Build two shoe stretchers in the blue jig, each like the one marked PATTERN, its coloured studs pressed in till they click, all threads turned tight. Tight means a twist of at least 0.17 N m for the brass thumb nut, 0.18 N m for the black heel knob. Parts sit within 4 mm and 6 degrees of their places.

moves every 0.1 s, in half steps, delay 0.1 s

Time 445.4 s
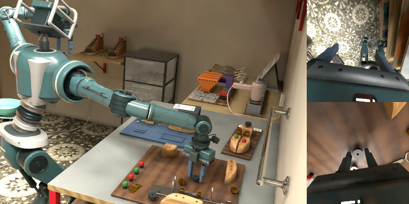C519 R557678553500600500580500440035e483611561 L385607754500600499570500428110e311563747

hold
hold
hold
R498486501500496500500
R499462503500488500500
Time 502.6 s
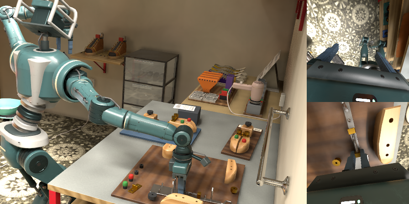C519 R542678527508600498473501404016e466614549 L385607754500600499570500428110e311562747

R499440513498490501500
R495422537498474501500
R492432569498452504500
R488464600498432504500e480498491
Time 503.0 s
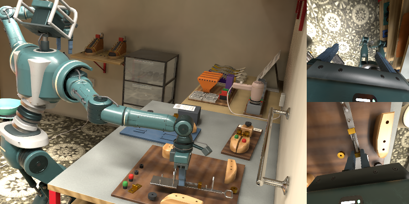C519 R542667531508600498482499402016e464613548 L385607754500600499570500428110e311562747

R485488621497418507500e487504494
R483496629499412506500e496500498
R481498631500412507500e507498503
R483498629500414507500e517500508
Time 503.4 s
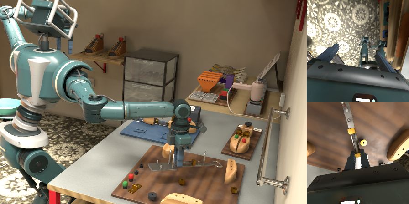C519 R538662554505600499538497407016e461612546 L385607754500600499570500428110e311562747

R483500629502414506500e527502513
R483498634502412506500
R484498631503414505500
R483498627503416505500
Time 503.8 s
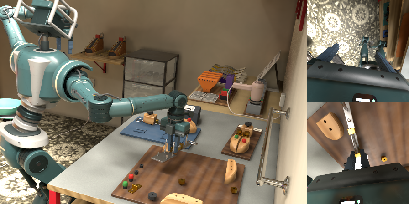C519 R534663582501600500586499449016e466612549 L385607754500600499570500428110e311562747

R482498628503414505500
R483498629504414502500
R483498627505416504500
R483498627505416504500
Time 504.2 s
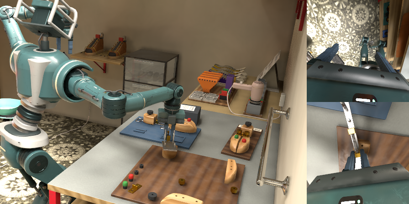C519 R530663610498600501599502512016e478610556 L385607754500600499570500428110e311562747

R483500627507416503500
R482504628508414502500
R483516615507420503500
R486530594506430501500e546500565
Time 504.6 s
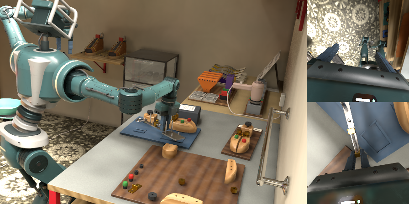C519 R527663637494600503573502568016e491610570 L385607754500600499570500428110e311562747

R490536563506448501500e528502544
R495534534504462500500e516502525
R499526513502478499500
R501510502502490499500
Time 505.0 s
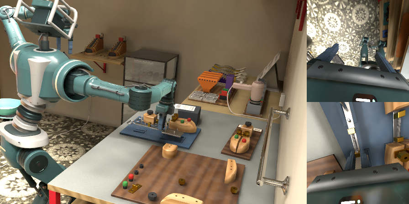C519 R524671652492600503538500592016e498611581 L385608754500600499570500428110e311562747

R500500500
hold
hold
R499500498503502505500
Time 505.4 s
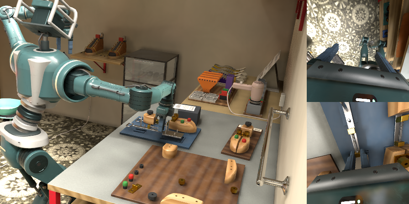C519 R524673652492600504534499594016e498611581 L385607754500600499570500428110e311562747

R499500498505502508500
R501504497505502508500
R502508499
R503508498500500500500
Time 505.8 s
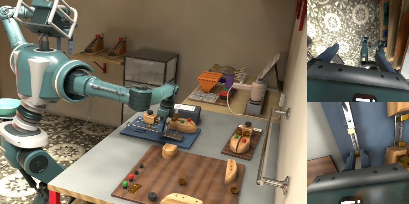C519 R524674652487599507535498593016e498611580 L385607754500600499570500428110e311562747

R503506498498500497500
R502508499496500493500
R500512500495500489500
R500508500
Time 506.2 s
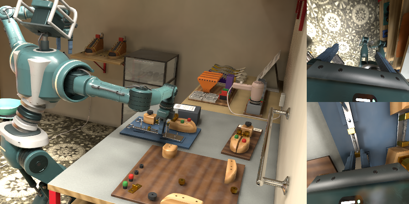C519 R524676652491599505535498594016e498612581 L385607754500600499570500428110e311562747

hold
hold
R500502500500500500535
hold
hold
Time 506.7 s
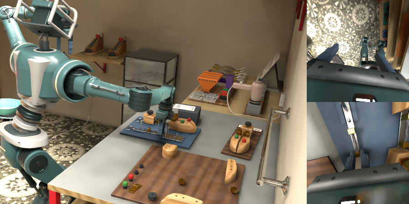C519 R525677652493600504535498594019e498612581 L385607754500600499570500428110e311562747

R500500500
hold
hold
hold
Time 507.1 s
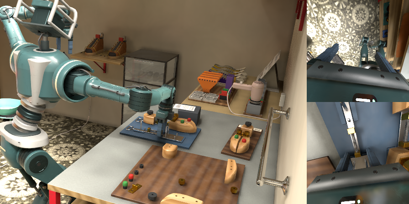C519 R525677652493600504535498594051e498612581 L385607754500600499570500428110e311562747

hold
R500488500
R500464500
R499434498500504500500
R500408496500508500500
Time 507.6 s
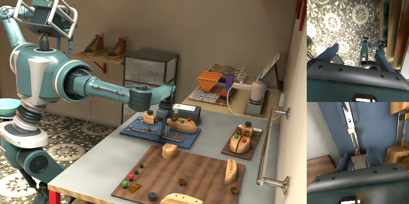C519 R525674652493600505535498594051e498611580 L385607754500600499570500428110e311562747

R504408469499526498500
R508438424495552496500
R514466387493570497500
R516486376495574496500
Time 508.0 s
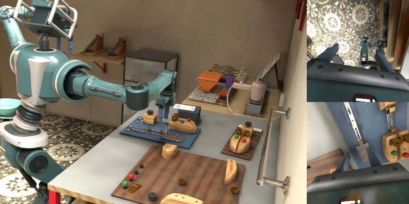C519 R525657644496600504553499585051e494609574 L385608755500600499570500428110e311562747

R515496374494576494500
R513500375496576493500e433510436
R515500374496576493500e433516443 Le502502499
R515500374497574492500
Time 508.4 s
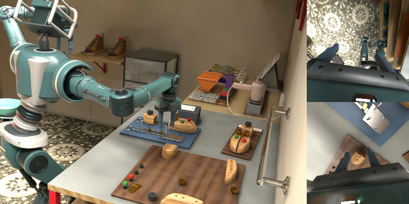C519 R529655617501600502590498543051e481610559 L385608754500600499570500428110e311562747

R514500377499574491500
R515500374500574493500
R515500374502574492500e447510472
R513500375501574490500e453514478
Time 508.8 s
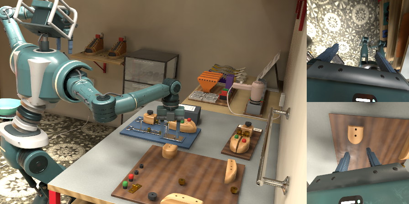C519 R532655590507600499599493489051e467612549 L385607754500600499570500428110e311562747

R514500377502574489500e458512482
R514500377505574490500e465508486
R514500377505574490500e472504489
R514500377505572490500e480506494
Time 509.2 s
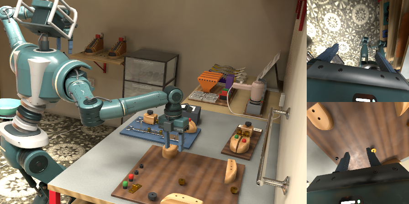C519 R535655564513599497577488437051e457615545 L385607754500600499570500428110e311562747

R515500374507574488500e491504496
R516500376509574487500e500502500
R515504379509572487500e509504504
R516508381509572485500e518502505
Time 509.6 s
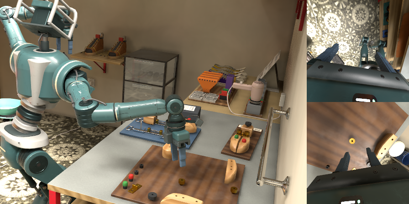C519 R538655537518598495532489406051e455616544 L385608754500600499570500428110e311562747

R514522392509566487500e523504509
R511534413508556490500
R508540442506544491500
R507538470506532494500
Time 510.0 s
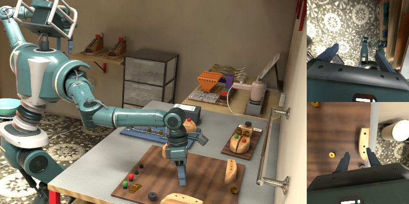C519 R541659514523597492483496402051e459616546 L385607754500600499570500428110e311562747

R505526490502518496500
R503512498
R501504502500502500500
R501500502
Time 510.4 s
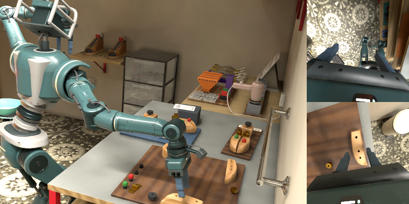C519 R542665509524597491467500406051e461618547 L385607754500600499570500428110e311562747

hold
hold
R500520500
R503538501500498500500
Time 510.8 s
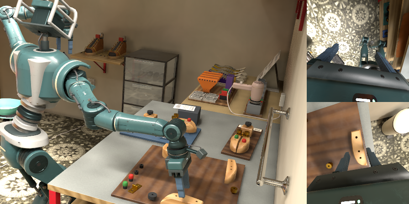C519 R542665510524597491467500406051e461618547 L385607754500600499570500428110e311562747

R502542499
R502534499
R500522500
hold
